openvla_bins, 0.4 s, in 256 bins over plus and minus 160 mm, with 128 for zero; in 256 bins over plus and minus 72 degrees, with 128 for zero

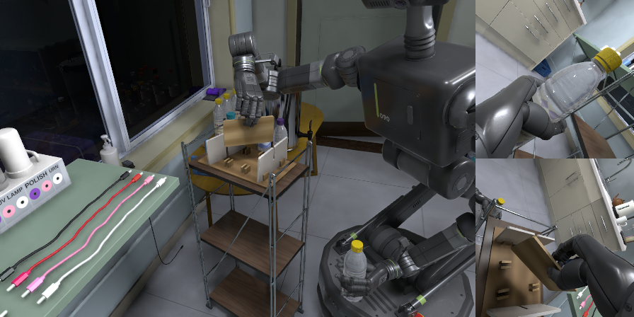R 29 -108 982, -18 89 42, 35 46 -82, 0, tips 18 43 122, 22 60 124, 4 57 122, -10 41 66, -22 39 59. L 317 349 1038, -94 -10 31, 32 -47 82, 27, tips 16 -21 124, 24 -75 128, 4 -51 115, -12 -51 117, -28 -91 108. Base. Camera 1278, -6 -86 -51

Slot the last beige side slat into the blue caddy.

92 78 141 129 147 140 0 128 128 128 128 128 128 128 128 128 128 128 128 128 128 128 128 128 128 128 128 128 32 128 128 128 128 128 128 128 128 128 128 128 128 128 128 128 128 128 128
